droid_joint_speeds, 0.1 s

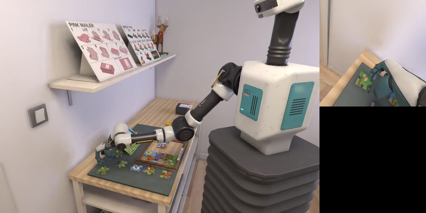R joints 27 18 58 -3 -54 33, 560 -447 69, 0 1 -100, 81 -58 -1, 21, tips 15 29 124, 24 64 125, 7 65 126, -9 41 66, -21 39 59. Torso joints 431. Base. Camera 573 502 742, -30 -88 -36, -95 32 1

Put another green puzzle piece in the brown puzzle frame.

[0.15, -0.05, -0.43, -0.11, 0.26, 0.08, 0.78, 0.000, 0.000, 0.000, 0.000, 0.000, 0.000, 0.000, 0.000, 0.000, 0.000, 0.000, 0.000, 0.000, 0.000, 0.000, 0.000, 0.000, 0.000, 0.00]
